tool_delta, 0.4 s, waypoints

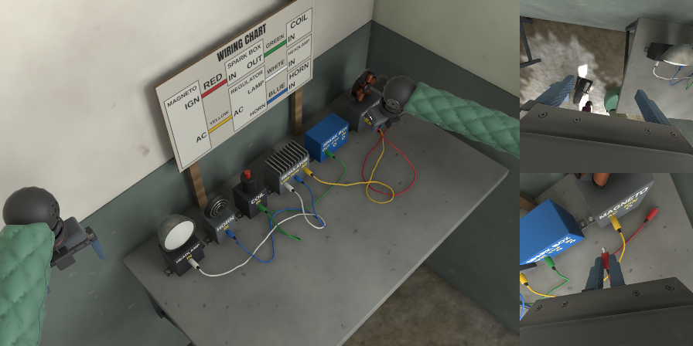R 284 1182 1082, -15 94 31, 90 -1 44, 11. L -430 936 498, 0 100 0, 80 0 60, 110. Base. Camera 1288, -4 79 61, 100 6 0

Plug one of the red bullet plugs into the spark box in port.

R499437553512500469489 L500500500500500500500 B500500500
